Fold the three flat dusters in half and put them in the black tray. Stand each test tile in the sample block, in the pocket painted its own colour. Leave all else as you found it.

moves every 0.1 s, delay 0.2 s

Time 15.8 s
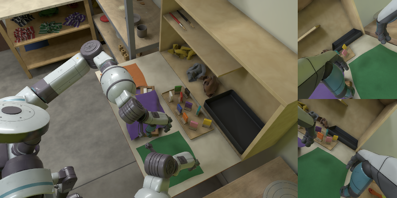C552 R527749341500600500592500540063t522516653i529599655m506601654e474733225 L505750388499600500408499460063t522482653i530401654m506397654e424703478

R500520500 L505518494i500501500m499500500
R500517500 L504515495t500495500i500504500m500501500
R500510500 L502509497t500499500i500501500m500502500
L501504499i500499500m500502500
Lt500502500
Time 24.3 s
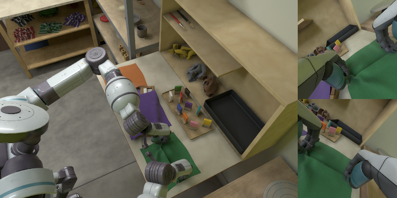C552 R527767341500600500592500540000t521556649i529568653m507566651e470738222 L508767384500600500408500460000t523449651i530429653m506429653e428712475

Ri500484494 Lt502480492
R501500500t503513495i500485495m500498500
R501496500t502509497i500488496m500499501 Li499514495
R500491501t502507497i499490496m500500501 Lm501507498
R500488501t501504499i499493497m500501501 Lm501507497
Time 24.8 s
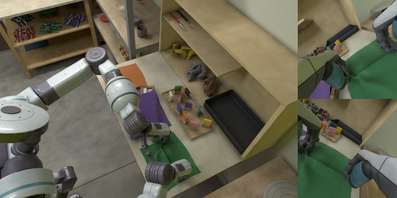C552 R527767340500600500592500540000t522556650i530568654m506565652e470738222 L508767384500600500408500460000t523449651i530429653m506429653e428712475

R500489501t500496501i499498499m500504501 Lt502479491i499515494
R501493501t500488503i500506501m499509502
Rt500487503i500506501 L500503500
Ri500506501
hold
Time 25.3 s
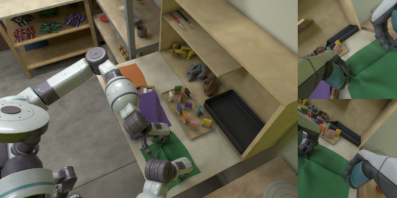C552 R527762341500600500592500540001t521549652i530570654m506571654e471737223 L508767384500600500408500460000t522449651i530430653m506430653e428712475

hold
hold
Rt500497500i500503500m500503500
R500500501
hold
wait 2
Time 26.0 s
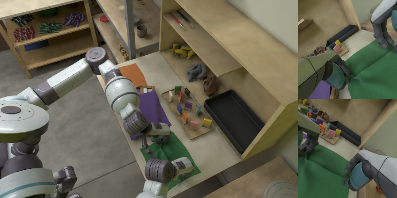C552 R527762341500600500592500540016t521540653i530576655m505576654e472737223 L508766384500600500408500460000t522449651i530430653m506430653e428712475

Rm500501500
Rt500497500i500503500m500503500
hold
R501501501
hold
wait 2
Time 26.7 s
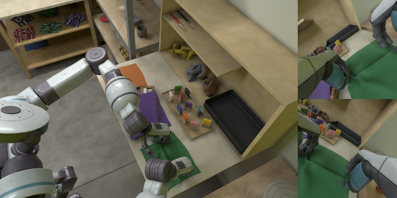C552 R528762341500600500592500540023t521536653i530580655m505580654e472737223 L508766384500600500408500460000t522449651i530430653m506430653e428712475

Rt500497500i500503500m500503500
hold
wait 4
Rt501497500i500503500m501504500
hold
Rm500503500
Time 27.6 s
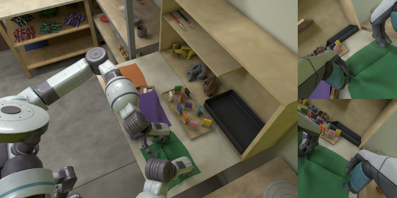C552 R528762341500600500592500540030t521533653i530583655m505583655e472737223 L508767384500600500408500460000t522449651i530430653m506430653e428712475

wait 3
Rt500497500i500503500m500503500
R500500501
Rt500497500
hold
hold
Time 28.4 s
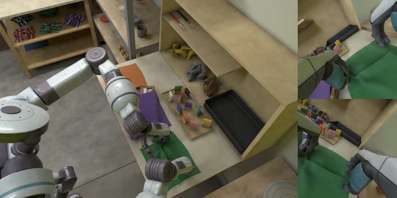C552 R528762341500600500592500540039t521528653i530588655m505588655e472737223 L508766384500600500408500460000t522449651i530430653m506430653e428712475

hold
Rt500497500i500503500m500503500
hold
Rt500497500
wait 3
Rt500497500i500503500m500503500
R501500501
hold
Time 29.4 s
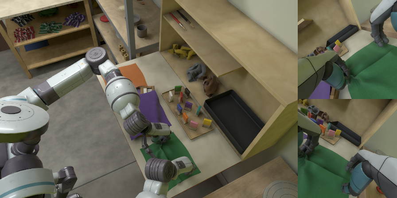C552 R527762342500600500592500540047t521524653i530592655m505592655e472737223 L508767384500600500408500460000t522449651i530430653m506430653e428712475

hold
hold
hold
Rt500496500i500503500m500503500
hold
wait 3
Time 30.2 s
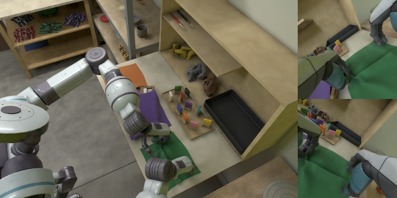C552 R528762342500600500592500540058t521519653i530597655m505597655e472737224 L508767384500600500408500460000t522449651i530430653m506430653e428712475

Ri500501500
Rt500497500i500504500m500503500
hold
hold
Ri500500499
Rt501497500i500503500m500503500
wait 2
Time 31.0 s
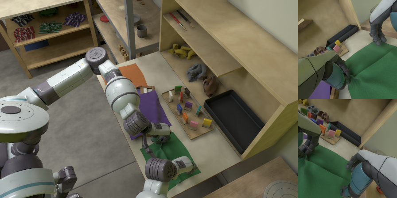C552 R528762342500600500592500540065t521515653i530601655m505601655e472737224 L508767384500600500408500460000t522449651i530430653m506430653e428712475

hold
R501501501t500499500
Ri500501500m501501500
Rt500496500i500503500m501504500
R500500500
hold
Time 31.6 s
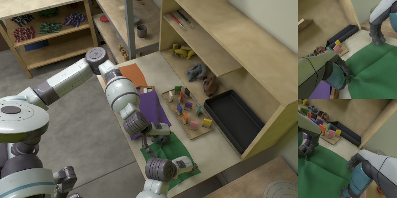C552 R528762342500600500592500540071t521512653i530604655m506604655e472737224 L508767384500600500408500460000t522449651i530430653m506430653e428712475

Ri500501500
Rt500497500i500504500m500503500
hold
hold
Rt500498500
Rt500496500i500503500m500503500
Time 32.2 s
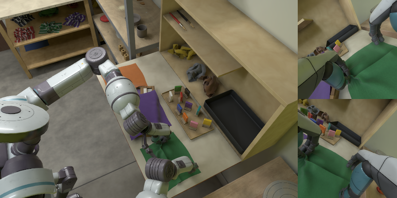C552 R528762342500600500592500540083t521506653i530610655m506610655e472737224 L508767384500600500408500460000t522449651i530430653m506430653e428712475

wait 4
Rt500502500i500499500m500498500
R501501501t500503500i499500500m500499500
R501501500t500512500i499494500m500496499
R501501500500500501500t500502500i500499500m500498500
R501501499t500503500i500497500m500495500
R502502500t500502500i500497500m500495501
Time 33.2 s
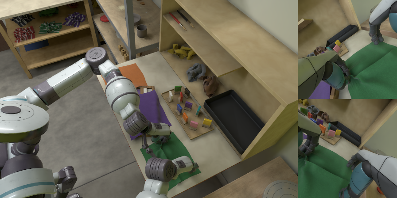C552 R528762342500600500592500540080t521510653i529610655m506610654e473737224 L508767384500600500408500460000t522449651i530430653m506430653e428712475

Ri500497500m500495500
R501502500t500503500i500496500m500495500
Rt500504500m500496500
R501502499499500501500i500496500m500495500
R501502500t500504500
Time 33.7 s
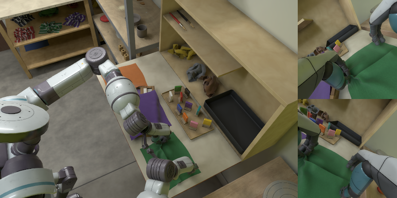C552 R528763342499600500592501540072t521512653i530606655m506603655e473737224 L508767384500600500408500460000t522449651i530430653m506430653e428712475

R501503500t500503500i500497500
R501504500t500503500i500496500
R501505500i500496500
R500507500t500501500i500500499m500499500
R500508500t500507499i500497499m500497499
